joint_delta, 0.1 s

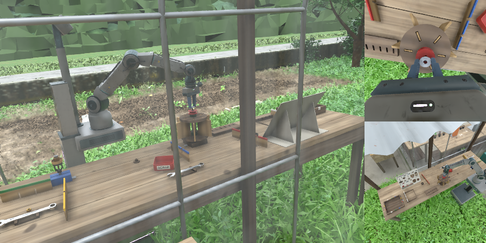R joints 49 43 27 74 -19 68 -124, 569 -337 1056, 0 0 -100, -97 -22 0, 30. Torso joints 571. Base. Camera -303 -1749 1464, 47 84 -29, 86 -51 -9

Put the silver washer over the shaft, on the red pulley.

R500501499506499493501490 B500500500
